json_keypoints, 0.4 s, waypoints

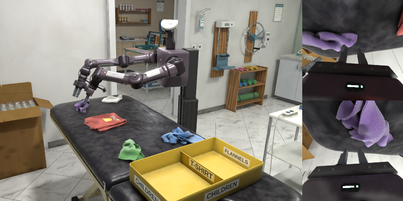R 777 -200 931, 43 29 -85, -57 82 0, 30. L 706 -31 930, 47 -8 -88, 17 99 0, 29. Base. Camera 724 1973 1576, -24 -92 -31, -97 25 2
{"right": {"points": [725.6, -235.4, 1033.5, 791.2, -220.7, 930.9, 762.5, -179.4, 930.8]}, "left": {"points": [649.4, -20.9, 1035.0, 710.4, -6.2, 929.7, 701.9, -54.9, 929.6]}, "base": [0.0, 0.0, 0.000]}

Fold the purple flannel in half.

{"right": {"points": [714.3, -210.4, 988.5, 781.6, -212.5, 886.0, 764.1, -165.3, 885.9]}, "left": {"points": [663.3, -24.2, 983.1, 721.9, -2.1, 877.7, 719.4, -51.4, 877.6]}}
